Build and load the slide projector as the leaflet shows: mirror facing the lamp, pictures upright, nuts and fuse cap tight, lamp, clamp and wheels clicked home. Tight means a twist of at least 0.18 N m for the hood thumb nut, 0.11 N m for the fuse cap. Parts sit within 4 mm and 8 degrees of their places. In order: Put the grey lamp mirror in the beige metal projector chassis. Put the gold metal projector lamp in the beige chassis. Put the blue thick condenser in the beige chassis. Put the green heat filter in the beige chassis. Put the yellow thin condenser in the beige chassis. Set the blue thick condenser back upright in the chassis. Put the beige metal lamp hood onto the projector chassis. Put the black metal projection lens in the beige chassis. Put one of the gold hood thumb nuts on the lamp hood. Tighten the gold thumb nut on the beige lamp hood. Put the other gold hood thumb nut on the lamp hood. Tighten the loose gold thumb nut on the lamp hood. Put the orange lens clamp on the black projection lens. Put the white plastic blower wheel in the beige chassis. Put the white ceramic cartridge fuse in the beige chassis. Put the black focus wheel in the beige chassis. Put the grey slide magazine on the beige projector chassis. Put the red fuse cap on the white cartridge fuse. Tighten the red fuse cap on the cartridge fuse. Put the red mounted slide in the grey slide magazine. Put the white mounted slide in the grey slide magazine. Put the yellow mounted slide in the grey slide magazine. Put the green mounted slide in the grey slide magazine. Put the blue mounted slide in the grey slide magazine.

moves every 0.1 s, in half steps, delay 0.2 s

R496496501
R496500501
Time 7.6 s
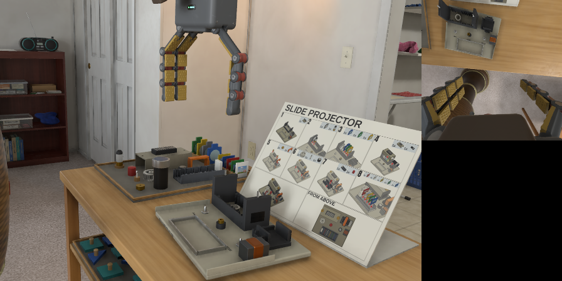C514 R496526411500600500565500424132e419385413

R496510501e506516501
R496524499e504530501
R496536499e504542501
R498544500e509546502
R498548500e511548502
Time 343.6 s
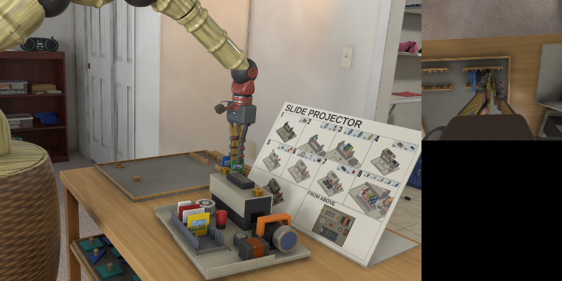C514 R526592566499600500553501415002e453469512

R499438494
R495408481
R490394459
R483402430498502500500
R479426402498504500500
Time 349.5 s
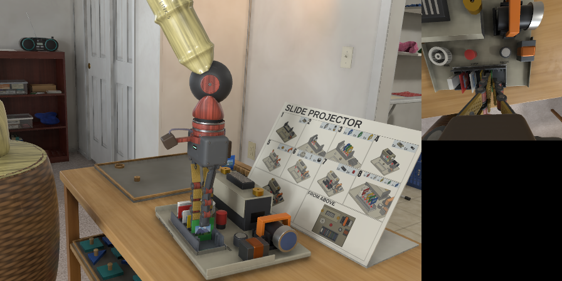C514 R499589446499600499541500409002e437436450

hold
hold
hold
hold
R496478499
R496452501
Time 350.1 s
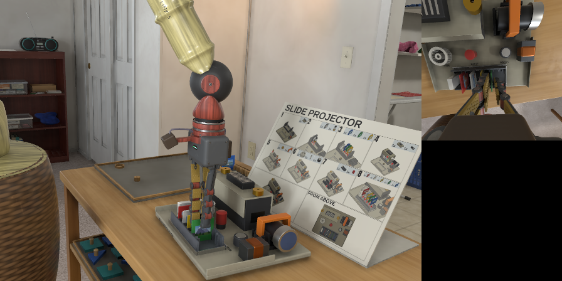C514 R499589446499600499541500409012e437436450

R497434515
R498430533
R500446570500498500500
R503472606
R503492627500496500500
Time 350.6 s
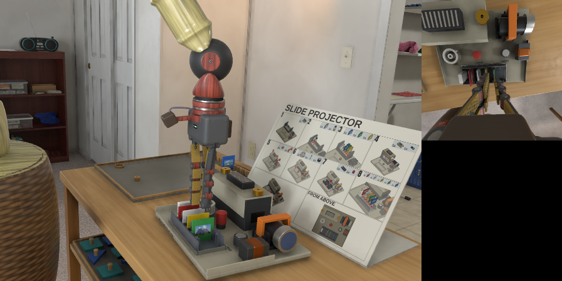C514 R499575451499600499541500409012e428429454

R504500631
R502500631502496501500
R502500629504494501500
R502500629504494499500
R502502631502496500500
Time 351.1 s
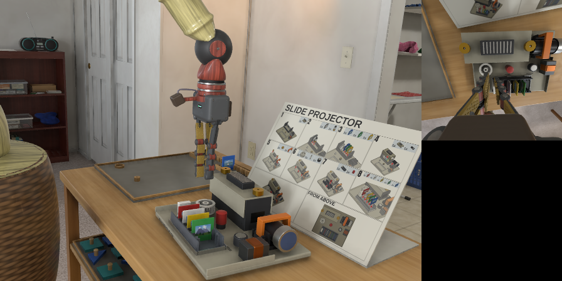C514 R500574482499600498543499410012e430430466

R507502632502496500500
R511502631502496500500
R514500628504494499500
R516500628504494499500
R522500626
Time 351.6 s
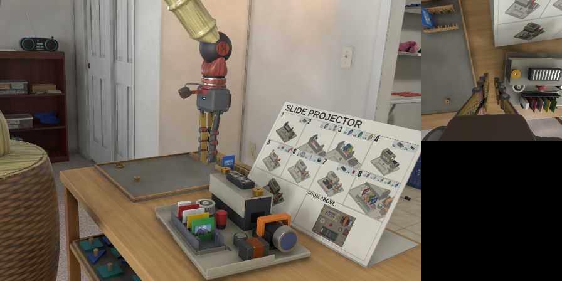C514 R503575520499600498548499412012e434437487

R526502625502496500500
R534504626502494500500
R541504622
R541514613504496499500
R539528604
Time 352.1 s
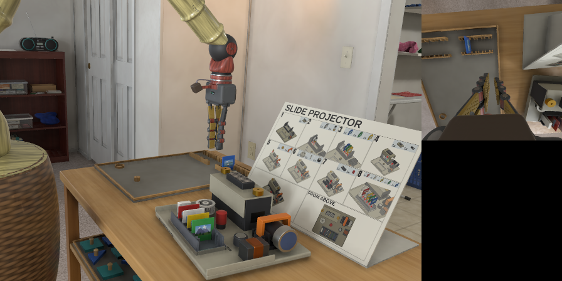C514 R509575552499600498551499414012e440447501

R528542576
R518548543502498500500
R508534517
R502512501
R499498496
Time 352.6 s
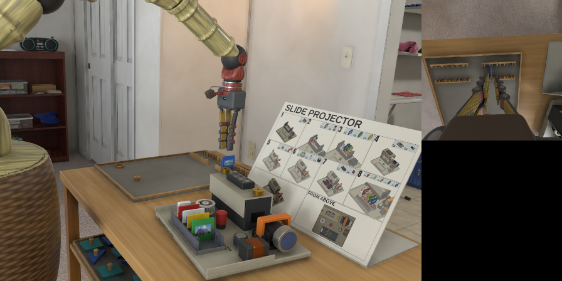C514 R519584576499600498553499415012e448465516

hold
hold
hold
hold
R501498494
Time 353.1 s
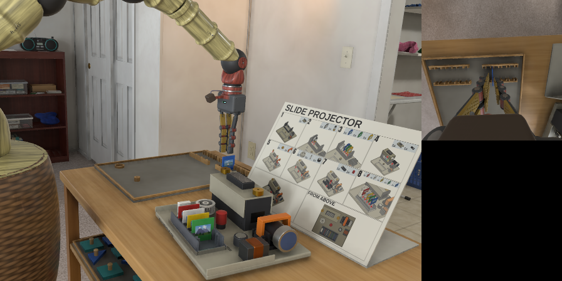C514 R519586576499600499554500416012e448467517

R501498494
hold
hold
R501508498
R501520498
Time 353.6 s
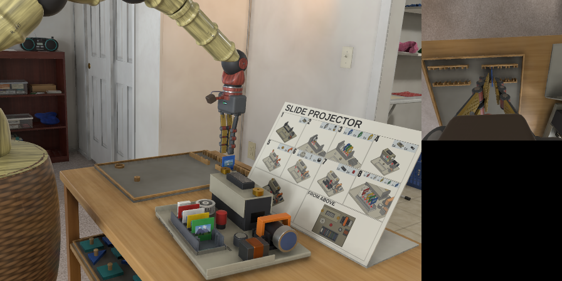C514 R519586576499600499553500415012e448467516

R501526496
R501518498502500500488
R499508496
R497500497
hold
